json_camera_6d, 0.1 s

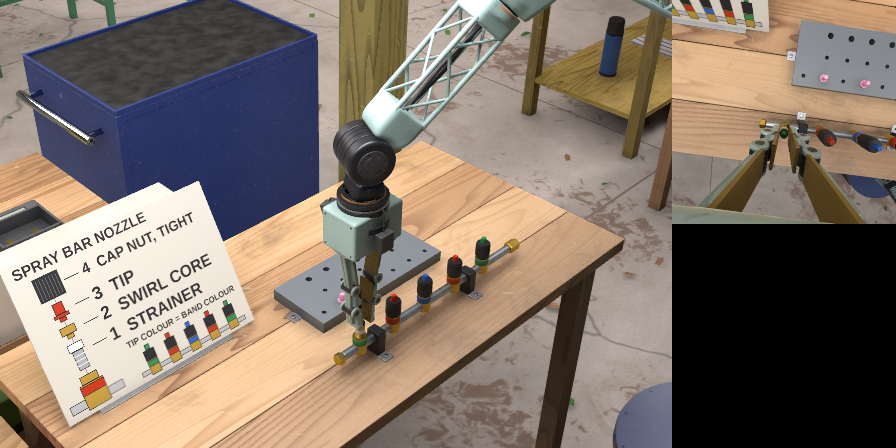R 45 162 1746, 0 82 57, 72 -39 57, 19. Base. Camera 1248, 0 -82 -57
{"arm": {"position": [0.045, 0.162, 1.746], "rotation": [-0.693, -0.411, 0.593, 0.721, -0.392, 0.571], "gripper": 0.019}, "base": [0.000, 0.000, 0.000]}

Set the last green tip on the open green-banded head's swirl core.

{"arm": {"position": [0.045, 0.162, 1.746], "rotation": [-0.693, -0.411, 0.593, 0.721, -0.393, 0.571], "gripper": 0.026}, "base": [0.000, 0.000, 0.000]}
